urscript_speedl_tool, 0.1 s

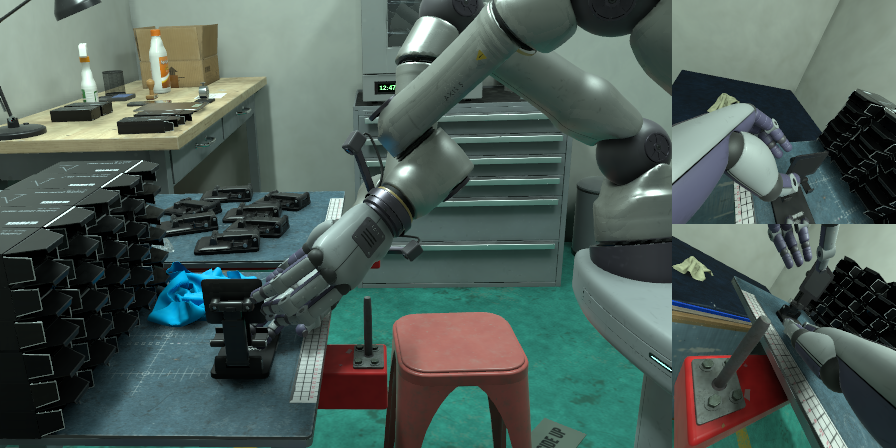R -51 470 835, -18 97 -14, -74 -23 -63, 34, tips 61 114 81, 33 158 106, 5 171 109, -22 160 107. L -87 315 701, -81 57 17, 15 -8 98, 32, tips 16 -27 137, 25 -76 138, 6 -75 138, -14 -76 134. Camera 1225, -1 32 95, 100 4 0

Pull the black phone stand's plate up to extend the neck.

speedl(in_tool([0.000, 0.000, 0.000, 0.00, 0.00, 0.00]), a=5) # right
rq_move(209) # right
set_thumb([0.000, 0.000, 0.000]) # right
set_index([0.000, 0.000, 0.000]) # right
set_middle([0.000, 0.014, -0.008]) # right
set_ring([0.000, 0.000, 0.000]) # right
speedl(in_tool([0.021, 0.001, 0.021, 0.00, 0.00, 0.00]), a=5) # left
rq_move(199) # left
set_thumb([0.000, -0.013, 0.000]) # left
set_index([-0.002, 0.024, 0.000]) # left
set_middle([0.000, 0.019, 0.000]) # left
set_ring([0.002, 0.019, 0.000]) # left
